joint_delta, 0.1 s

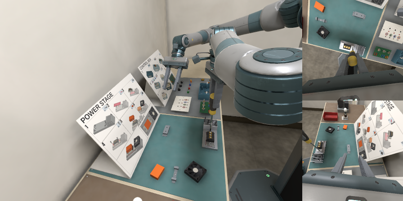R joints 54 62 -59 111 -94 56 -19, 612 -248 183, 32 56 -77, 87 -50 0, 48. L joints 82 8 -89 113 -97 93 110, 444 -67 185, 0 0 -100, 9 -100 0, 29. Torso joints 836. Camera 679 486 556, 5 -86 -51, -99 1 -10

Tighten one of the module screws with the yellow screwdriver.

R501500500500501501500500 L513501482500505481101489
